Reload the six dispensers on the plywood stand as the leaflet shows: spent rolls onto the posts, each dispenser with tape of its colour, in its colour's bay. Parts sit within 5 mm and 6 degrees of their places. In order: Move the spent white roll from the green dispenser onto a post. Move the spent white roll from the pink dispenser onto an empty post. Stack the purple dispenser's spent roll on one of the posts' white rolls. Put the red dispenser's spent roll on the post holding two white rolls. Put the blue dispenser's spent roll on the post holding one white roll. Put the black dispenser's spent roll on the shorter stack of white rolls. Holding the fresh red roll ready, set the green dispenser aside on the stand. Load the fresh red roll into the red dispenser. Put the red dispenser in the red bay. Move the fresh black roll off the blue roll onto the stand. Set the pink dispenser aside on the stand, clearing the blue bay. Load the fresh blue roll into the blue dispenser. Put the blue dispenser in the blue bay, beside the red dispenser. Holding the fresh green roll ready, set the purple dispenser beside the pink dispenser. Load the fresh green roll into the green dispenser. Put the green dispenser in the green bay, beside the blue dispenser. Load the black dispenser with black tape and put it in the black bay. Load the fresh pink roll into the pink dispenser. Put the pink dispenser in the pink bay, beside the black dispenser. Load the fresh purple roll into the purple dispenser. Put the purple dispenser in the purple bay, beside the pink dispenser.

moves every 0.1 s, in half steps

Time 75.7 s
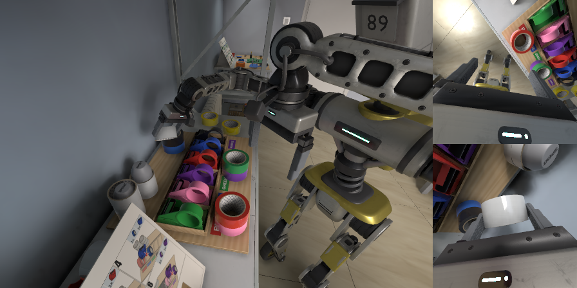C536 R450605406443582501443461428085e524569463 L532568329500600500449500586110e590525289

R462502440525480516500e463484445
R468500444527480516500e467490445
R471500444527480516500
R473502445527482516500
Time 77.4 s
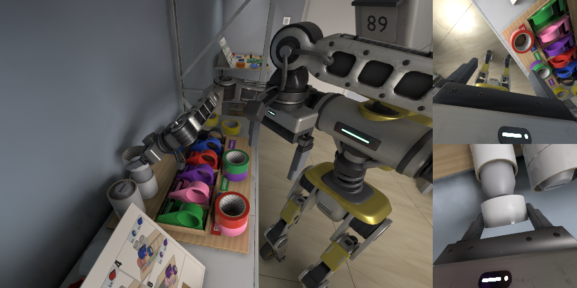C536 R434608374418556513484500401085e509567432 L532568329500600500449500586110e591525289

R498534500502498502500
R498538500
R498542500
R498540500
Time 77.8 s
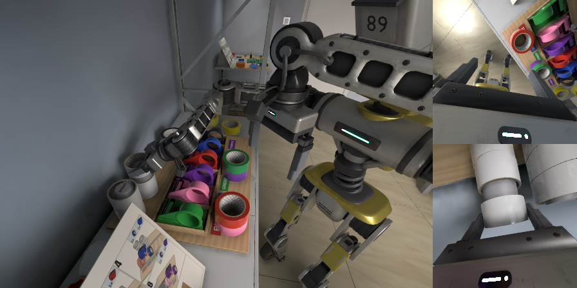C536 R434616374418555513484500401085e509571431 L532568329500600500449500586110e591525289

R500534500
R500526500e497506495
R500514500e499498496
hold
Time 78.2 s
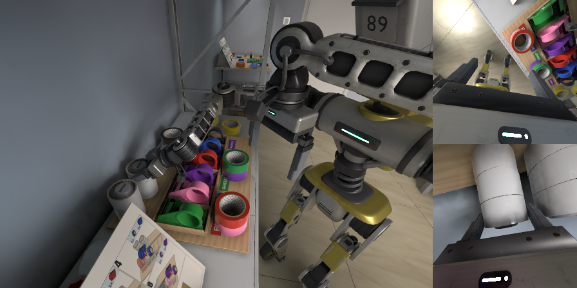C536 R434622374418555513484500401085e509573430 L532568329500600500449500586110e591525289

hold
hold
R500500500
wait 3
R500500500500500500510
R500500500500500500507
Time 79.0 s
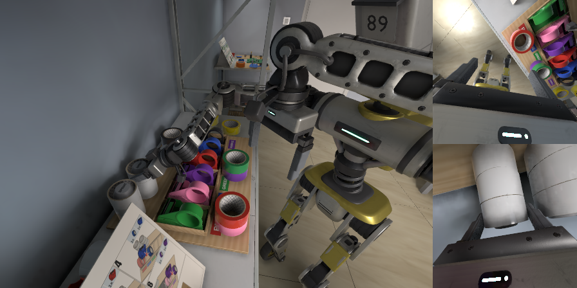C536 R434622374418555513485500401093e509573430 L532568329500600500449500586110e590525289

hold
hold
hold
R504486501 L498510489500500502500
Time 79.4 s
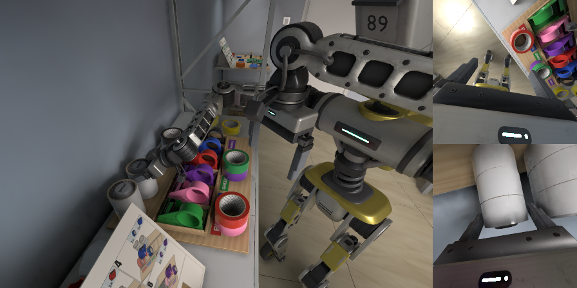C536 R434622374418555513485500401092e509573430 L532568329500600500449500586110e590525289

R510468500 L494524474497502505500
R528448496500502500500 L491540451494502509500
R545434492498504500500 L488554436493502513500
R552446495490512498500 L486564425493502515500
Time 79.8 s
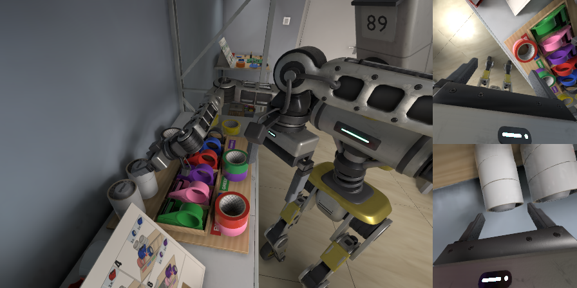C536 R438613373418555513484500401092e509568432 L530575321495600497450500587110e593529281

R553472502482522496500 L483568420493502515460e524524450
R546490504477526495500 L481570420491504514460e525524454
R540498503477528495500 L483570418490504516462e525530454
R538504504477530493500 L483570418492502517500e526532457
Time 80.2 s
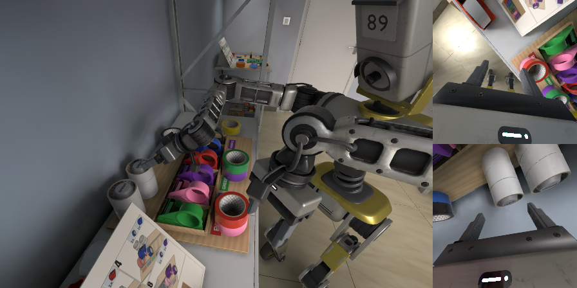C536 R450607374423561519465485407092e510567433 L526592301482598490453500588061e598535271

R538504502477530493500 L483568418492502517500
R538504502477530495500 L485564423491502514500
R536502504477528495500 L485560429491504514500
R536502504475528492500 L488548444493502511500
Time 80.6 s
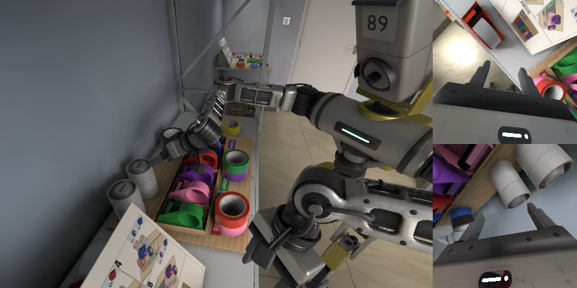C536 R459608374430568524445471422092e509568432 L522607284470594485455500589061e603543263

R536504504475530492500 L494532462496500507500
R536504502477530495500 L496516481497500505500
R536502502477528495500e501498504
R534502502477528493500 L500500500500500500500
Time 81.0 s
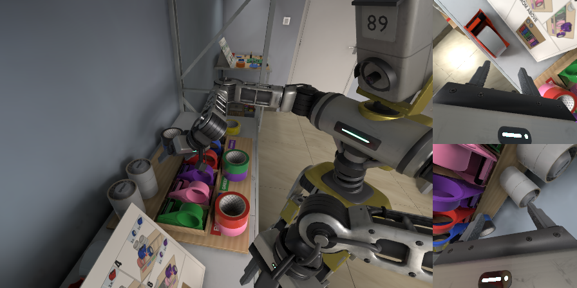C536 R466608375438575525430462440092e510569433 L521612279466593483455500589061e604545260

R536502502477528493500
R537504500477528493500
R537502500477528495460
R539502501477530495460e502496509
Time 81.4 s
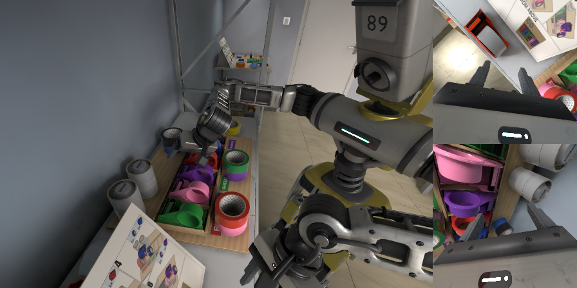C536 R475609375448583522416456468085e510570434 L521611279467593483455500589061e604546260

R541504499477530493460e503486507
R542502495477528493486e504482511
R543502493477528495500e504486511
R545502492477528495500e503494507
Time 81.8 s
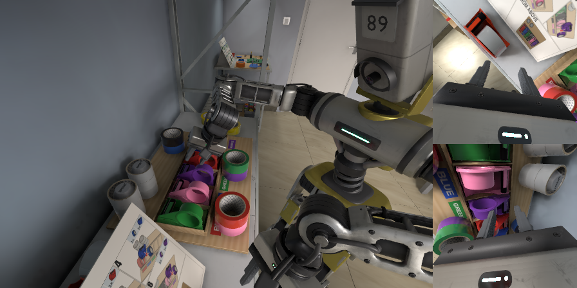C536 R485609374456588517410456495040e511567436 L521612279467593483455500589061e604545260

R547502490477528493500
R550502487475528492500
R553502483477530495500
R556500478477530495500
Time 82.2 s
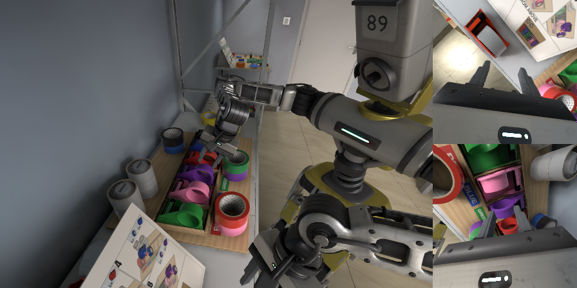C536 R494610372463592510410461520040e511568437 L521611279467593483455500589061e604545260

R560500472477528493500
R560502468477528493500
R560504462475528494500
R558506453475528494500
